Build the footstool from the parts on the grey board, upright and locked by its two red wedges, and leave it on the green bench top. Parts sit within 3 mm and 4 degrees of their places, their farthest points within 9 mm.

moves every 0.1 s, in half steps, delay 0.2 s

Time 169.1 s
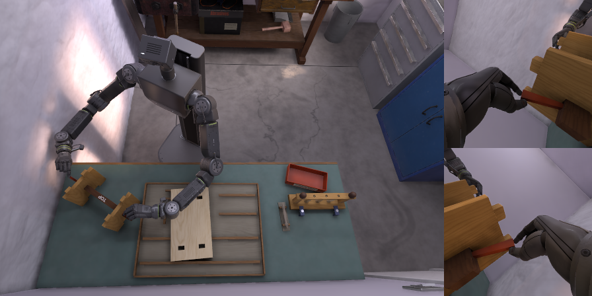C564 R332782344513546412545419464004t513528605i513551606m505537563r492534556l483532550e339790459 L409782298417547469554581476004t513472605i513448605m505464563r492466556l482467550e503788362

R517490487538480525500i500497499 L481492508496520454500i501504499
R517492487540482525500i500496499 L481492508496518452500i501504499
R519492484540484525500 L479492510494516452500i501506499
R517494487536486523500i501494499 L481496510497514456500
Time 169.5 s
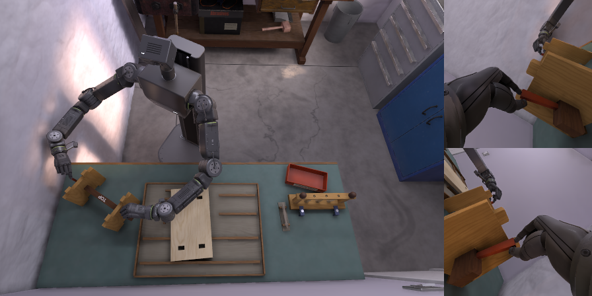C564 R335781342515565425560434455005t513528605i512554606m505537563r492534556l483532550e334779455 L406781299427565478568565468005t513472605i512446606m505464563r492466556l482467550e501776355

R515498487532488522500i501493498 L483500507497512464500i501508499
R511502489523492516500i501493498 L486506505498508474500i501509498
R507508491515494511500i501493498e502476476 L490514503499506482500i502510498
R506514494i501493498 L492520501i502510498
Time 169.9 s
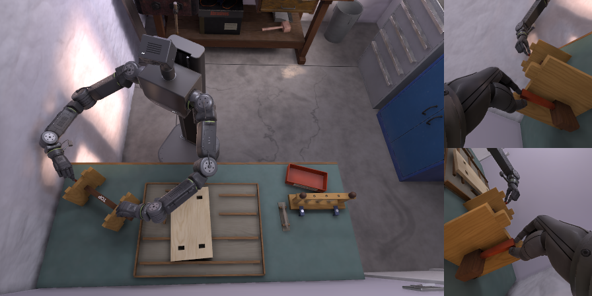C564 R338780340511580441571453448005t513528605i513553606m505537563r492534556l483532550e332769447 L403780301443580482579547461005t513472605i512445606m505464563r492466556l482467550e496766351

R504520494 L494524500i502510497
R502522496i501493498 L494528500i502510497
R500522496 L496530500i502510497
R500520498 L496528500
